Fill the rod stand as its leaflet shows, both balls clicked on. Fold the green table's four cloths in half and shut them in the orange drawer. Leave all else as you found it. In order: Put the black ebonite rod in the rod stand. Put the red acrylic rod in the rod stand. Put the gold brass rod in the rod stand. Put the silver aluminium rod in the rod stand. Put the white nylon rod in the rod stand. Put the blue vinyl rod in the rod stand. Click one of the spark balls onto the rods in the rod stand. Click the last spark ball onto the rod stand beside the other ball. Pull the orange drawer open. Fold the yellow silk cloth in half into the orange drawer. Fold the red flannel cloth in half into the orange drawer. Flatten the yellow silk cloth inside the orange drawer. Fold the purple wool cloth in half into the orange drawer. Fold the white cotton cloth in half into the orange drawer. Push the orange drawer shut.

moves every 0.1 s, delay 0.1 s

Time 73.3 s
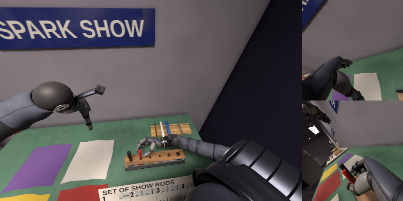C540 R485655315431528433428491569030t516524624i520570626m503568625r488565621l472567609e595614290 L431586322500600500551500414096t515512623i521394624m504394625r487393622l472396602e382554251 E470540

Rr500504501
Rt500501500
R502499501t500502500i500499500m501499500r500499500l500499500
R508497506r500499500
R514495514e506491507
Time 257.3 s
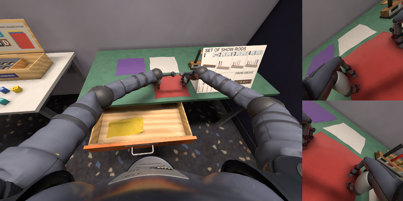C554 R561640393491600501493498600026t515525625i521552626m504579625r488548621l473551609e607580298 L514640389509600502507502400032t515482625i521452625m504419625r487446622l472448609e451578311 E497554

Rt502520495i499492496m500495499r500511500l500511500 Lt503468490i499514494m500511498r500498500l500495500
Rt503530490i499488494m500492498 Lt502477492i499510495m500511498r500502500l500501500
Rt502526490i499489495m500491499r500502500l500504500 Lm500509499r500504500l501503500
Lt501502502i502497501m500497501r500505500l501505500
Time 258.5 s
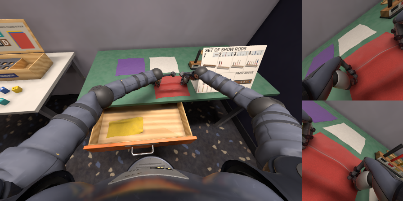C554 R561640392491600501492498600000t512549619i521543623m504567623r487554621l472556609e607580298 L514640389509600503507502400010t514463625i522453624m504423625r487453621l472451609e451578310 E497554

Lt501491499
Rm500497500l500498500 Lt502488496i499504499m500502500r500489500l500490500
Rt506513494r500499500 Lt503478491i499511495m500506499r500490500
Rm500497499 Lt505470485i498517492m500509498
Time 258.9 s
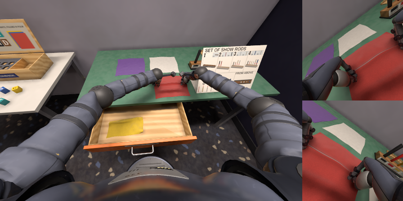C554 R561640393491600501493498600000t511550619i521543623m504566624r487552621l472554609e606580298 L514640389509600502507502400007t514459625i521449626m504423625r487450621l472449609e451578311 E497554

Rr500499500
Lt506479489i497515493m500504499
R500498500t505502499i499499499m500502500r499507502l498506502 L500498500t505497498i499502499m500499500r500491502l500494501
R500496500t504479505i501519504m500512502r500516502l497516503 L500496500t503524505i500482503m500492501r500482503l499486502
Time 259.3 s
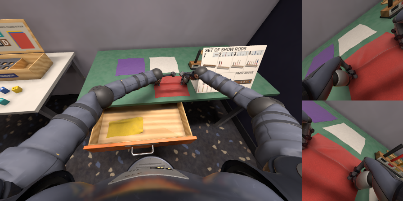C554 R561640393491600501492498600000t511550619i521543623m504565624r487551621l472553609e606580298 L514640389509600503507502400000t512444619i522454624m504429624r488446620l472441609e451578310 E497554

R501494500t502466506i501539504m500516502r500527501l499529500 L499495500t501539506i500464502m500487501r500472501l499478501
R501494500500500499500t501461505i501539502m500516501r501526499l502526498 L499496499500500501500t501543505i501461502m500487501r500477500l500483499
R502496500500500498500t502474501i499520499m500510500l503514498 L498497499500500502500t502530501i499478499r500484499l501487498
R503498500500500498500i498513498m500505500r500510499l502507498 L498498499500500502500i499491499r500494499l501492498
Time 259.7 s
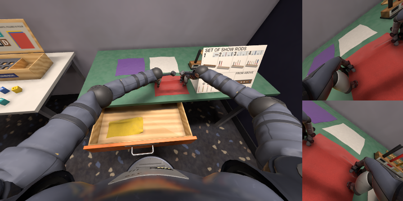C554 R562638392491600501493498600044t513520625i522575627m504582626r487577623l471581611e607579298 L513639389509600502507502400043t513478625i522423627m504417625r488419622l471420611e450578310 E497554

R504499500500500498500t502496500i498510498m500502500r500506499 L498499499500499502500t502505500i499496499m500501500r500499500l501495499
R504499500500500497500r500502499 L498500499500499503500m500501500r500501500
R504500500501500497500i499505499m501499499 L497500499i499497499
R504499500501500498500m500497499r500499500 L497499500499500502500
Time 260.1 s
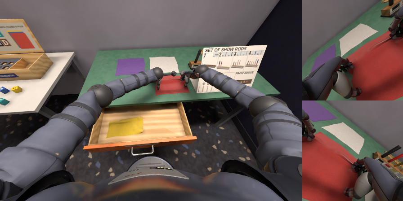C554 R563638392495600501492499600065t515508624i521587624m504589626r488587621l473588609e607579298 L513638388505600503508502400062t515492624i522415625m504414625r488414622l472412609e451577311 E497554

Ri500500501 L498500500i499499500m500501500
Ri501496501m500498500 L500500499500500501500
Ri501495501
hold
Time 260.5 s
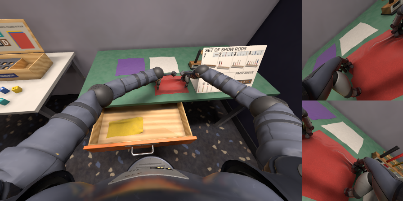C554 R564638392496600502492498600064t515508625i520589625m504586625r488586621l473588609e608579298 L512638388503600502508502400063t515492625i521413625m504414625r488414622l472412609e451577311 E497554

Li500501501
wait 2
Li500501500
hold
R500500499502500500500 L500499499502500500500
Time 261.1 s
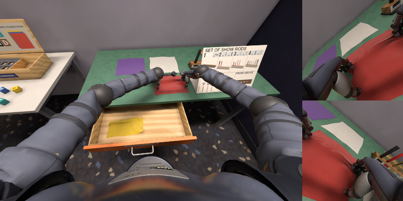C554 R564638393496600502492498600062t515508625i521585625m504585625r488586621l473588609e608579298 L512638388503600502508502400062t515492625i521414626m504415625r488414622l472412609e451577311 E497554

R499500499506500500500 L500499498506500500500
R500500498509500500500 L500500497509499501500
R499500498510500501500 L501500496510499501500
R500501499509501501500 L501501497510500501500
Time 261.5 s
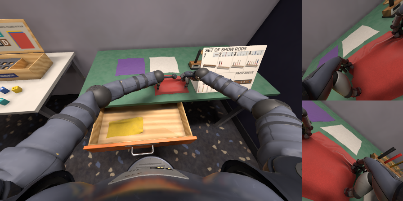C554 R564638392496599511492489599062t515508625i521585625m504585625r488586621l473588609e610580296 L512638388502599511509511401062t515492625i521415626m504415625r488414622l472412609e448578310 E497554

R500504499508501501500 L501504497508500500500
R500505499506500500500 L500505498505500500500
hold
hold
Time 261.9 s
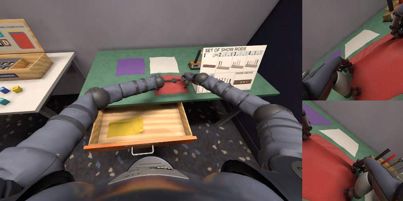C554 R564638393495598522493478597062t515509624i521585625m504585625r488586621l473588609e612583292 L512638387501598522508521403060t515490625i521415626m504415625r488414622l472412609e446580310 E497554

Lt500502500
hold
R501504499 L500504499t500503500
R501504495 L500504497
R501504490 L500504494t501504500
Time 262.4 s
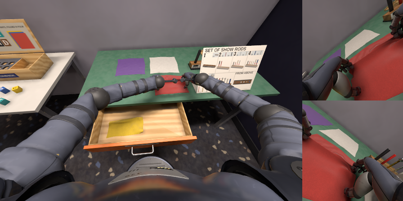C554 R564638392495598521493478597061t515510624i521585625m504585625r488586621l473588609e612583292 L512638387501598521508521403059t515489624i521415626m504415625r488414622l472412609e446580310 E497554

R501503486t500497500 L500504490
R502503484t500494500 L501504488t501507500e495501500
R502503483t500492500 L502503487500500500500t500510500e496500500
R502503483t500491500 L502503487t500512500
